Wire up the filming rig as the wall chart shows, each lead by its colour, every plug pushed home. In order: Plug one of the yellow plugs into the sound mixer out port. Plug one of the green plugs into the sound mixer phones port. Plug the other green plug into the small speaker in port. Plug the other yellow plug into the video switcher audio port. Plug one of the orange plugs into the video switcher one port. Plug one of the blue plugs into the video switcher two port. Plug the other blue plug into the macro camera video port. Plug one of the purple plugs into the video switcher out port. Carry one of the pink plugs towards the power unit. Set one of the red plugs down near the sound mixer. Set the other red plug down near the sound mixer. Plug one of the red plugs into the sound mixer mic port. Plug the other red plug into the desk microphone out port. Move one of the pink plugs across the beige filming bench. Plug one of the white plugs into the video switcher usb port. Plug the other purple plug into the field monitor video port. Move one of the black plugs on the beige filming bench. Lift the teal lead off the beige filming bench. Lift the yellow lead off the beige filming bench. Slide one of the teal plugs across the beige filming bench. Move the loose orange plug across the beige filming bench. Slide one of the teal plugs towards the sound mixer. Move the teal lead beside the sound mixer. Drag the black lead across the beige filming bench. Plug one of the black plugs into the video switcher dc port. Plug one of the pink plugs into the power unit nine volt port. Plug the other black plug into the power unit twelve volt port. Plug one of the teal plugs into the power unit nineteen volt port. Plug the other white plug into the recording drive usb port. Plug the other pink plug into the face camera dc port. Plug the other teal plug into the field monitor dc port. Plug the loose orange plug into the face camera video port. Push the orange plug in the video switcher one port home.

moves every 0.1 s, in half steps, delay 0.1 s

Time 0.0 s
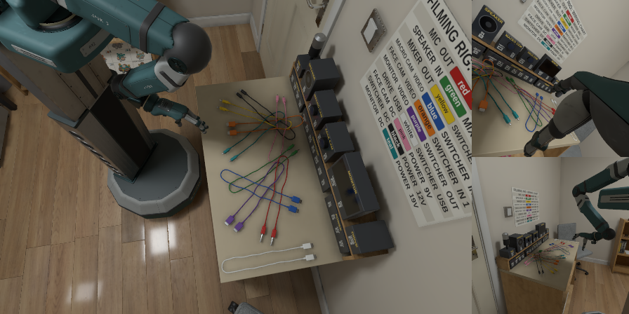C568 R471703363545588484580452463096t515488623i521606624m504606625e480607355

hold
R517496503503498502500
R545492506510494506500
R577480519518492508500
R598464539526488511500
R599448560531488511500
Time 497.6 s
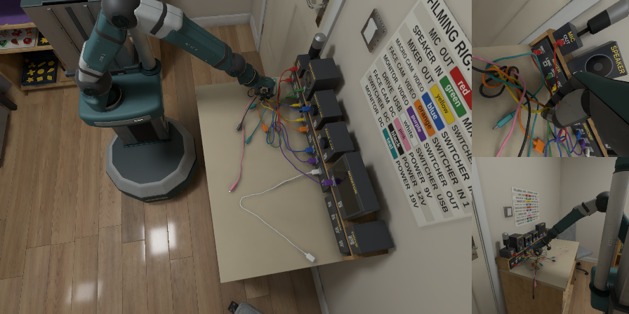C568 R538726406510596476594499534000t516544622i516555624m506545563e434625405

R496458491516520505500
R495460493513518505500
R496470495508512502500
hold
hold
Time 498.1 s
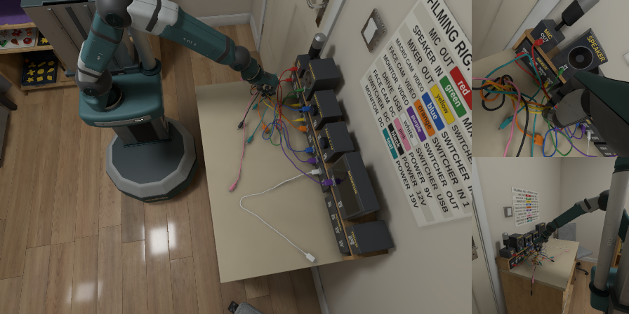C568 R538718405502599486598501518000t515545621i516556624m506545563e431623404

hold
hold
Rt503508497
hold
hold
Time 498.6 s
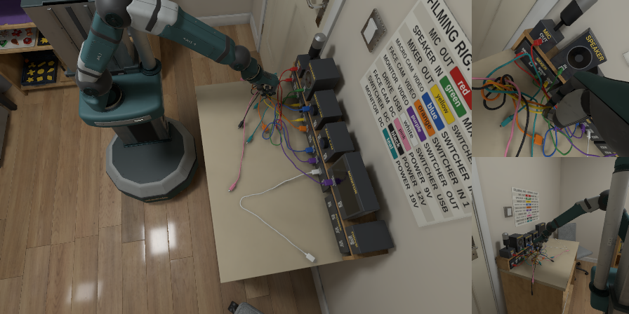C568 R538718405502599486598501518000t514546621i516556624m506545563e431623404

hold
hold
hold
hold
hold
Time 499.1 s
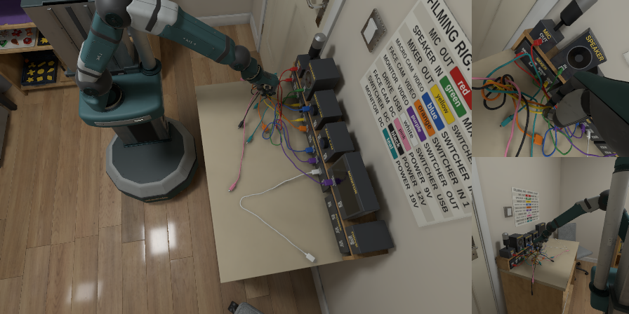C568 R538718405502599486598501518000t514546621i516556624m506545563e431623404

hold
hold
hold
hold
hold
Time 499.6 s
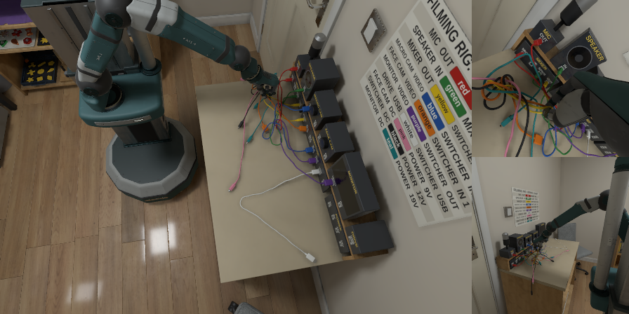C568 R538718405502599486598501518000t514546621i516556624m506545563e431623404

hold
hold
hold
R498504499
R500514500
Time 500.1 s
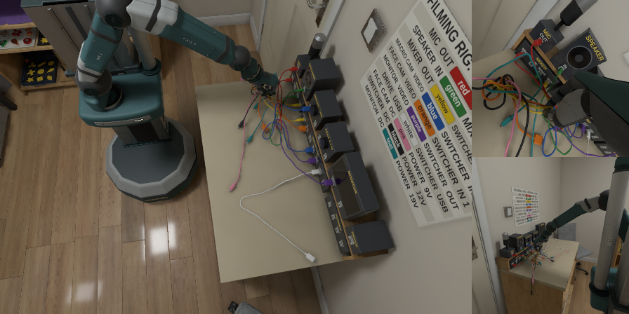C568 R538718405502599486598501518000t514547621i516556624m506545563e431623404

R500522500i503485494
R497524501
R494524499
R489522498
Rt502509496
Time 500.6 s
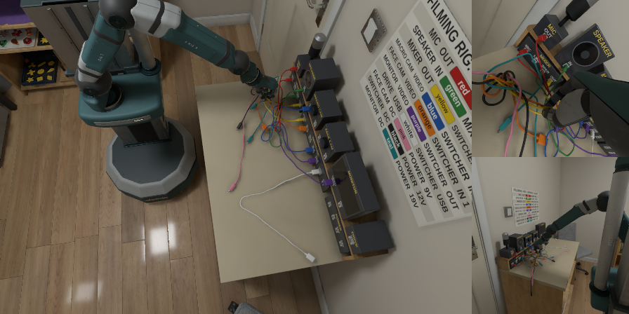C568 R538723405502599486598500518000t515546622i517555624m506545563e433625404

hold
R500500500
hold
hold
hold
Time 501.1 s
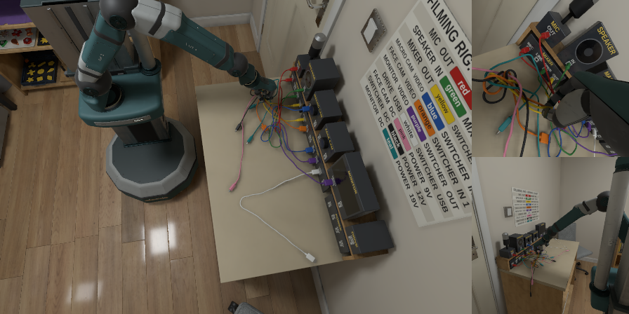C568 R537725405503599486598500518000t515546621i517555624m506545563e433625404

hold
hold
hold
hold
hold
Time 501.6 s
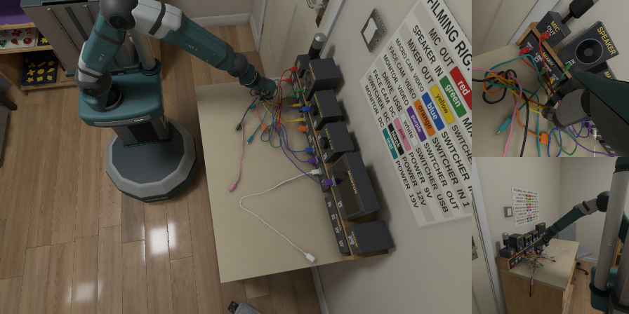C568 R537725405503599486598500518000t515546621i517555624m506545563e433625404

hold
hold
hold
hold
hold
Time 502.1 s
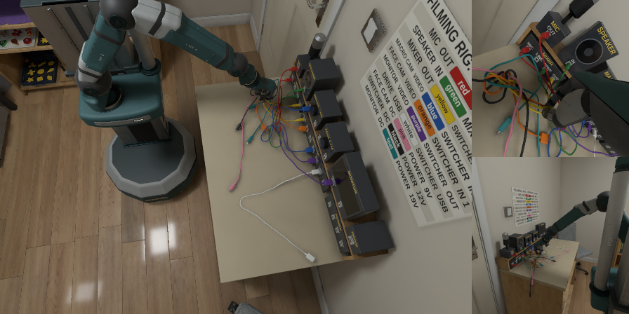C568 R537725405503599486598500518000t515546621i517555624m506545563e433625404

hold
hold
hold
hold
hold
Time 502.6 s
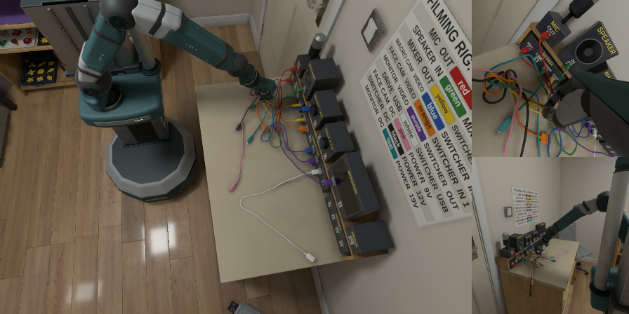C568 R537725405503599486598500518000t515546621i517555624m506545563e433625404

hold
hold
hold
hold
hold
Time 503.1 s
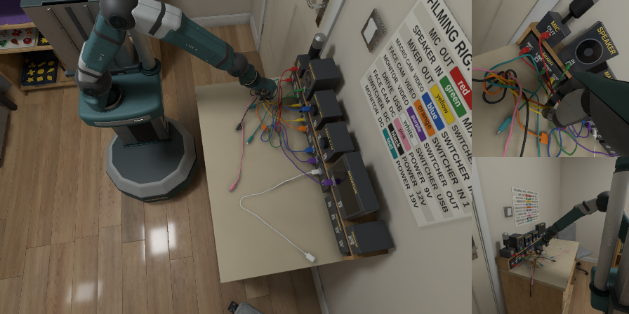C568 R537725405503599486598500518000t515546621i517555624m506545563e433625404

hold
R500510500
R500522500
R500530500
R500528500
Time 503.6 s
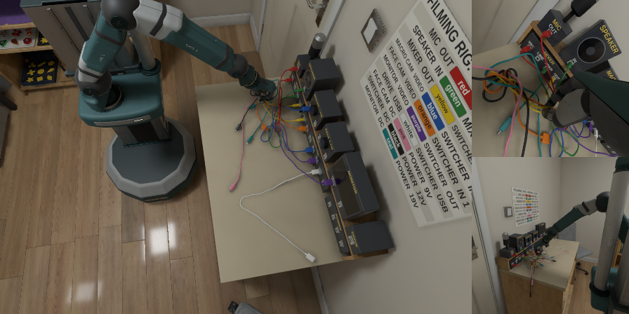C568 R537727405502599486598500518000t515545621i517555624m506545563e435626404

R500528500
R503528499
R503528499
R502528501
R500528500
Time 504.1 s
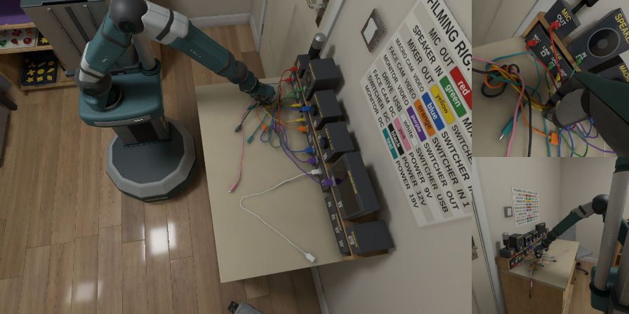C568 R538734405503599486598500518000t515545621i517555624m506545563e438628404

R502524501
R500516500
R500506500
hold
hold
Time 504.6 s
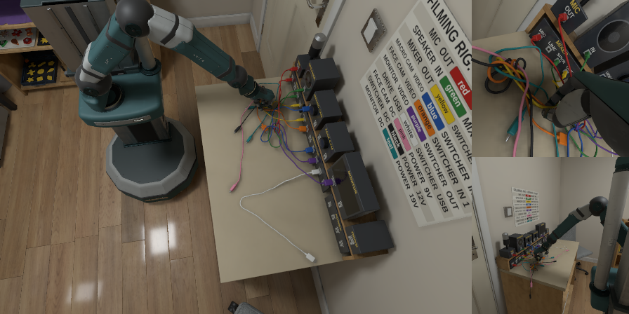C568 R538740405502599486598500518000t515545621i517555624m506545563e441630404

hold
hold
hold
R502498501
hold
hold
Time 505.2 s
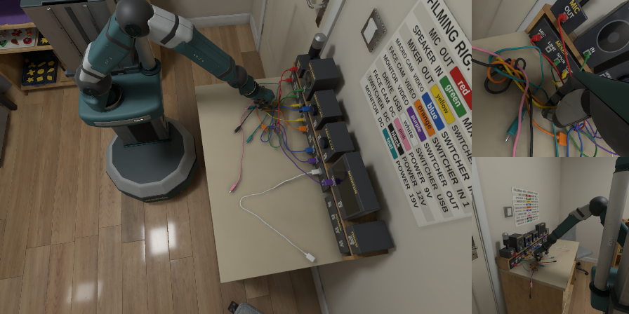C568 R538739405503599486598500518000t515545621i517555624m506545563e441630404

hold
Rt501507497i501489495m500500501
Rt501496501i500499499m500499505
Rt500484502i498510501m500499508
Rt500481503i498515502m500499509
Rt500483502i498516502
Rt500492501i499511501m500499504
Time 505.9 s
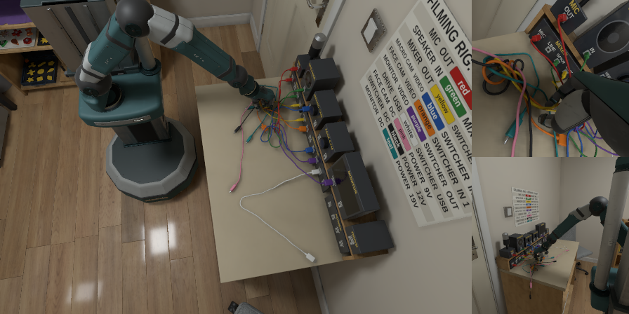C568 R538739405503599486598500518010t515530624i516565625m506544572e441630404

Ri499507500m500500502
hold
hold
Ri499500500
Ri500499500
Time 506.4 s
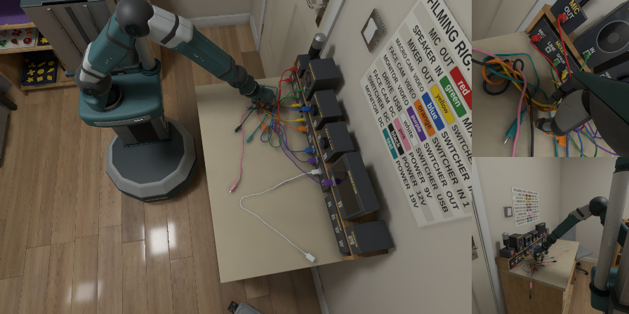C568 R538739405503599486598500518019t515525625i515573625m506544574e441630404

Ri500498500
R498490499i500498500
R496472495i500497500
R497464482497496498500
R499472467487490495500i500498500
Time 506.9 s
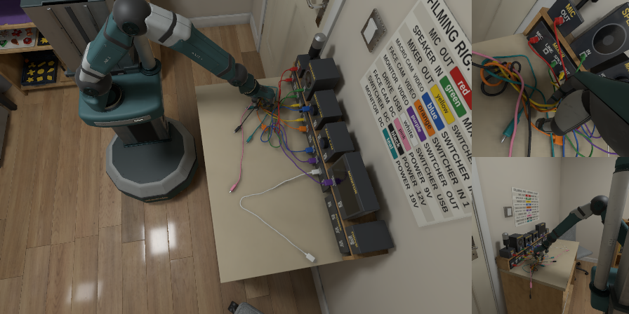C568 R537736404503599486598500518017t515525625i515570625m506544574e439629404

R504488449478480494500i500498500
R505502436470474492500
R506514439470474492500
R502524453476480493500
R501524470486488496500
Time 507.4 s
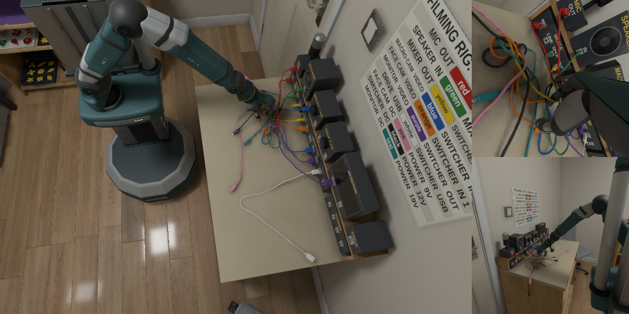C568 R539735391513593466593500536017t515525625i515569626m506544574e438628400

R499512486494496499500
hold
hold
Ri500498499
hold
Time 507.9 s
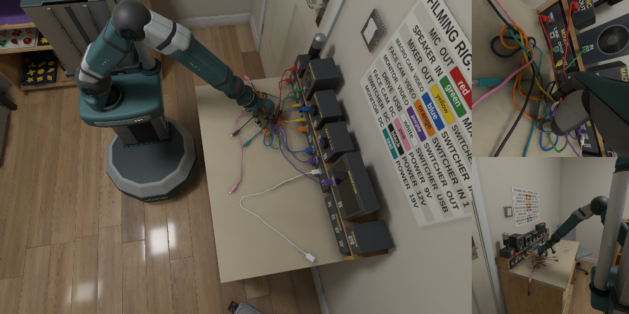C568 R539737388516591462592500540017t515525625i515569626m506544574e440630399

hold
hold
hold
hold
hold
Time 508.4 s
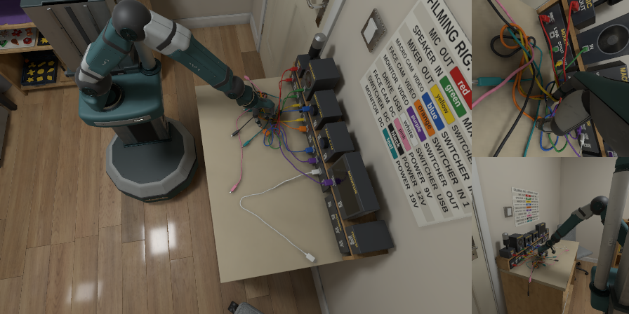C568 R539737388516591462592500539017t515525625i515569625m506544574e440630399

hold
Ri499498500
hold
hold
hold
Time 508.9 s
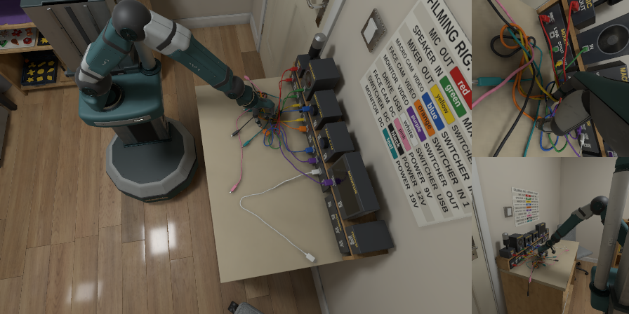C568 R539737388516591462592500539017t515525625i515569625m506544574e440630399

hold
hold
hold
Ri500498500
hold
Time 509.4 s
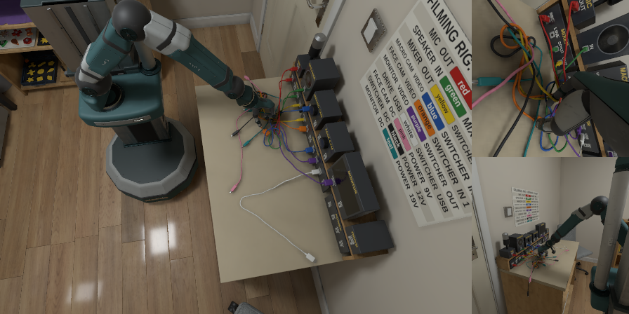C568 R539737388516591462592500539017t515525625i515569625m506544574e440630399

hold
Ri500497500
Rt500497500i500501500
R499492513501498498500t500494500i500505500
R499484530501496498500t500494500i499506500
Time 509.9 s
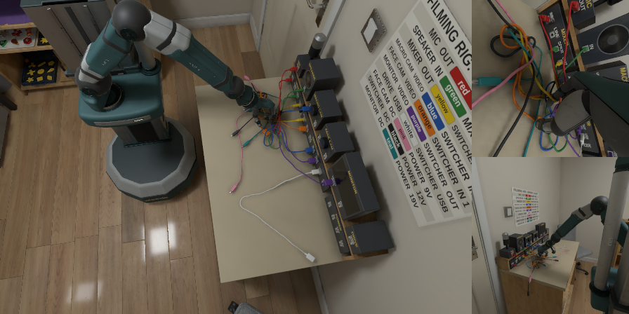C568 R539737388516591462592500540019t515523625i515570626m506544574e440630399

R498474538500494500500i499506500
R495468536500494500500
R493462531500494500500
R495462525
R498474515502498501500i500500499
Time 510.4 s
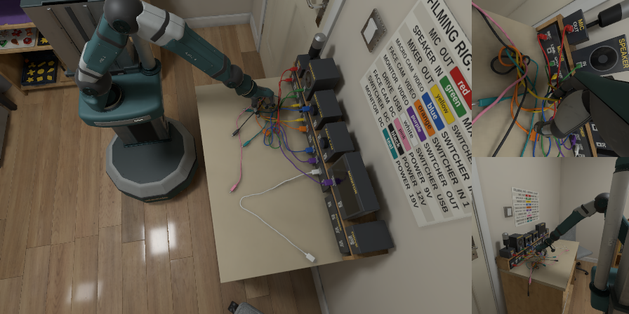C568 R538730396518591463590500545027t515519625i515577626m506544574e436626402

R499488506
hold
R499500502500500500500
Ri500499500
hold
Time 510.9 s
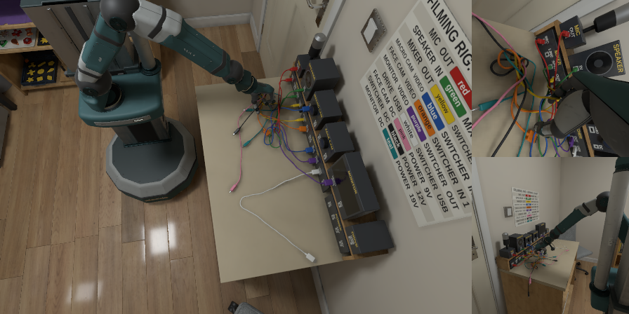C568 R538728398518591464589500545027t515518625i515577625m506544574e434625402

hold
Ri500499501
hold
hold
Ri500498500
